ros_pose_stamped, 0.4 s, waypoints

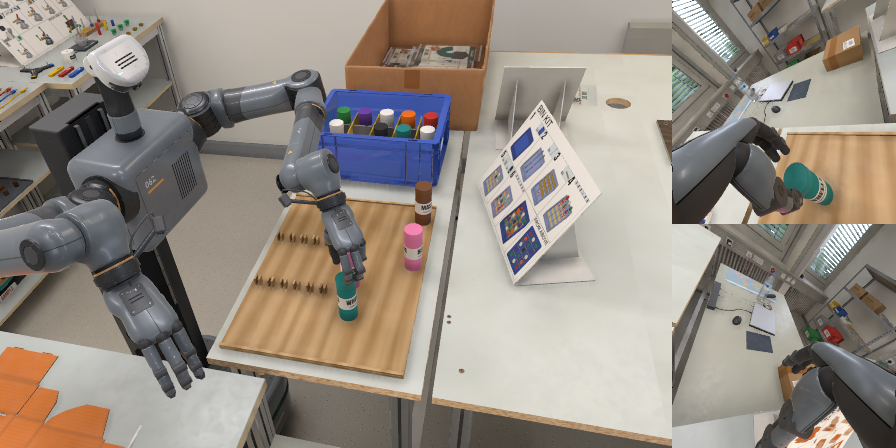R 482 -479 1229, -1 1 -100, 87 -49 -1, 96, tips 17 -13 122, 29 106 123, 6 107 125, -18 107 121. L 594 -72 1059, 1 0 -100, -77 64 -1, 50, tips 16 -13 124, 27 -80 125, 6 -80 124, -13 -41 66. Camera 957 -864 1895, -33 70 -63, 93 36 -8
right_pose: {position: {x: 0.4819, y: -0.4788, z: 1.2287}, orientation: {x: -0.864, y: -0.504, z: 0.001, w: 0.004}}
right_gripper: {position: 0.0960}
right_thumb: {thumb_x: 0.0169, thumb_y: -0.0127, thumb_z: 0.1219}
right_index: {index_x: 0.0291, index_y: 0.1060, index_z: 0.1235}
right_middle: {middle_x: 0.0056, middle_y: 0.1070, middle_z: 0.1246}
right_ring: {ring_x: -0.0180, ring_y: 0.1068, ring_z: 0.1211}
left_pose: {position: {x: 0.5942, y: -0.0716, z: 1.0586}, orientation: {x: -0.422, y: 0.906, z: -0.002, w: 0.003}}
left_gripper: {position: 0.0505}
left_thumb: {thumb_x: 0.0164, thumb_y: -0.0130, thumb_z: 0.1237}
left_index: {index_x: 0.0266, index_y: -0.0802, index_z: 0.1250}
left_middle: {middle_x: 0.0056, middle_y: -0.0797, middle_z: 0.1242}
left_ring: {ring_x: -0.0131, ring_y: -0.0405, ring_z: 0.0664}

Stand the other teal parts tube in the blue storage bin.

right_pose: {position: {x: 0.4812, y: -0.4795, z: 1.2285}, orientation: {x: -0.863, y: -0.504, z: 0.001, w: 0.004}}
right_thumb: {thumb_x: 0.0168, thumb_y: -0.0127, thumb_z: 0.1219}
left_pose: {position: {x: 0.5952, y: -0.0716, z: 1.0485}, orientation: {x: -0.422, y: 0.906, z: -0.002, w: 0.004}}
left_gripper: {position: 0.0549}
left_thumb: {thumb_x: 0.0164, thumb_y: -0.0110, thumb_z: 0.1237}
left_index: {index_x: 0.0266, index_y: -0.0822, index_z: 0.1249}
left_middle: {middle_x: 0.0056, middle_y: -0.0827, middle_z: 0.1252}
left_ring: {ring_x: -0.0133, ring_y: -0.0403, ring_z: 0.0660}
